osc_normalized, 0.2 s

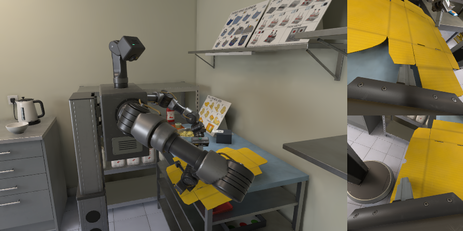R 303 -81 844, 1 69 -72, 84 39 38, 0. L 531 183 874, -20 -76 -62, -97 25 0, 0. Base. Camera -37 -1055 1479, 29 92 -25, 95 -30 -1

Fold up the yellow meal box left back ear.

[0.010, 0.000, 0.073, -0.006, -0.003, 0.007, 1.00, -0.007, -0.032, 0.000, 0.000, 0.000, 0.000, 1.00, 0.000, 0.000, 0.000]
